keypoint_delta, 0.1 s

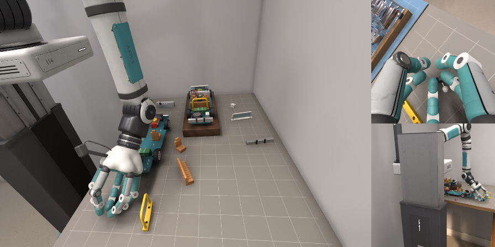R -229 374 234, -32 64 -70, 27 77 58, 25, tips 0 -21 146, 19 -6 145, 12 17 146, -12 16 146, -19 -6 145. Base. Camera 406, -6 55 84, 99 11 0

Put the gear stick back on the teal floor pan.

R500497500498497497501504503t500498501i502500502m500501501r499502501l498499502
